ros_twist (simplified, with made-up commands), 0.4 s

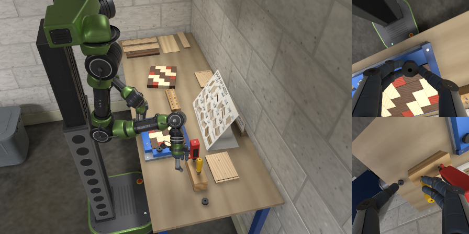R 351 -363 210, 20 -4 -98, 47 88 6, 48, tips 0 -33 146, 12 32 146, -12 32 147. L 220 92 86, 0 0 -100, 48 88 0, 25, tips 0 22 145, 12 -21 146, -12 -20 146. Base. Camera 126 -1196 1345, 16 70 -69, 97 -22 0

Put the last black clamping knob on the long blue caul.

right_twist: {linear: {x: 0.150, y: -0.182, z: -0.122}, angular: {x: 0.11, y: 0.15, z: -0.73}}
right_gripper: {position: 0.047}
right_thumb: {thumb_x: 0.000, thumb_y: 0.000, thumb_z: 0.000}
right_index: {index_x: 0.000, index_y: 0.000, index_z: 0.000}
right_middle: {middle_x: 0.000, middle_y: 0.000, middle_z: 0.000}
left_twist: {linear: {x: 0.001, y: -0.001, z: 0.000}, angular: {x: 0.00, y: 0.00, z: 0.00}}
left_gripper: {position: 0.010}
left_thumb: {thumb_x: 0.000, thumb_y: 0.000, thumb_z: 0.000}
left_index: {index_x: 0.000, index_y: 0.000, index_z: 0.000}
left_middle: {middle_x: 0.000, middle_y: -0.002, middle_z: 0.000}
cmd_vel: {linear: {x: 0.000, y: 0.000}, angular: {z: 0.000}}
